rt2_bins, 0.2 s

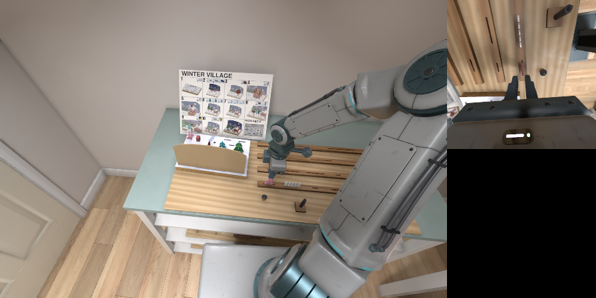R 434 -4 896, 0 1 -100, -100 5 0, 14. Base. Camera 0 154 1543, 64 3 -77, 5 -100 0

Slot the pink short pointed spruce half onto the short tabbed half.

0 126 127 126 128 128 128 222 128 128 128
